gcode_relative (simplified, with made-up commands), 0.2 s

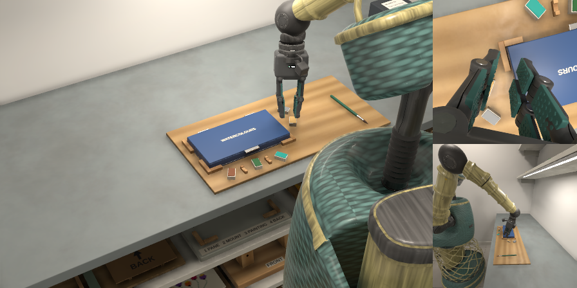R 601 -18 843, -28 7 -96, 25 97 -1, 25. Camera -638 466 1827, 75 -18 -64, -24 -97 -1

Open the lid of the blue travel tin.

G91 G1 X-21.7 Y24.1 Z3.7 A-0.7 B-3.8 C6.8 S48.0
